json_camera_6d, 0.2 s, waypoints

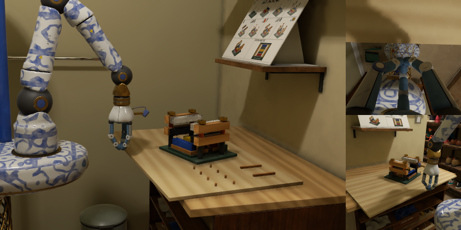R -184 110 1452, -3 98 20, -14 19 -97, 0, tips 0 -8 147, 6 4 148, -7 4 147. Base. Camera 445, 3 -98 -20
{"arm": {"position": [-0.184, 0.110, 1.452], "rotation": [0.990, 0.054, -0.133, -0.142, 0.193, -0.971], "gripper": 0.000, "thumb": [0.000, -0.008, 0.147], "index": [0.006, 0.004, 0.148], "middle": [-0.007, 0.004, 0.147]}, "base": [0.000, 0.000, 0.000]}

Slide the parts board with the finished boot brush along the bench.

{"arm": {"position": [-0.184, 0.112, 1.453], "rotation": [0.989, 0.055, -0.139, -0.147, 0.190, -0.971], "gripper": 0.000, "thumb": [0.000, -0.003, 0.144], "index": [0.000, 0.000, 0.144], "middle": [0.000, 0.000, 0.144]}, "base": [0.000, 0.000, 0.000]}
